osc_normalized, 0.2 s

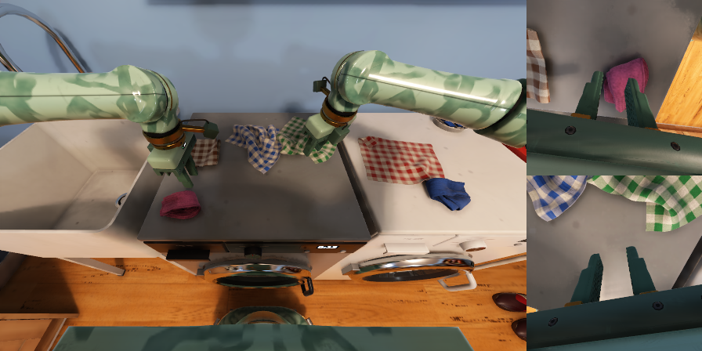R 532 -138 960, 19 13 -97, 53 -85 -1, 30. L 441 184 947, -1 -1 -100, -100 7 1, 28. Base. Head 0 52. Camera 171 0 1297, 62 0 -79, 0 -100 0

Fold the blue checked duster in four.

[0.038, 0.225, -0.107, -0.012, 0.020, 0.114, 0.46, 0.057, 0.037, 0.057, 0.000, 0.002, -0.122, 0.49, 0.000, 0.000, 0.000, 0.000, 0.000]
